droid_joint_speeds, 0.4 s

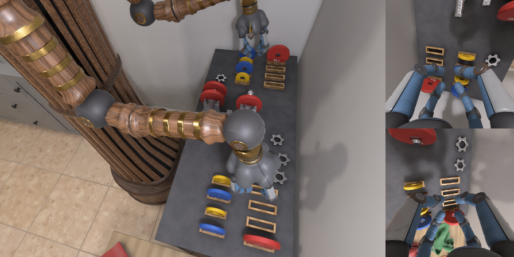R joints 18 8 -11 100 3 -94 42, 658 -307 980, 24 1 -97, 65 -74 16, 43, tips 0 -31 179, 31 0 179, 0 31 179, -31 0 179. L joints 19 -1 -11 110 2 -95 44, 584 297 978, 24 -1 -97, -61 -78 -14, 41, tips 0 31 179, 31 0 179, 0 -30 178, -31 0 179. Torso joints 628. Base. Camera 583 -547 1621, -21 50 -84, 96 26 -9

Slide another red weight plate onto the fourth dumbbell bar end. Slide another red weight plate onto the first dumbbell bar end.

[0.29, 0.40, -0.03, -0.63, 0.09, -0.04, -0.32, 0.78, 0.000, 0.000, 0.000, 0.000, 0.000, 0.000, 0.000, 0.000, 0.000, 0.000, 0.000, 0.000, 0.13, 0.57, 0.12, -0.78, 0.09, 0.01, -0.34, 0.79, 0.000, 0.000, 0.000, 0.000, 0.000, 0.000, 0.000, 0.000, 0.000, 0.000, 0.000, 0.000, 0.000, 0.000, 0.000, 0.000]
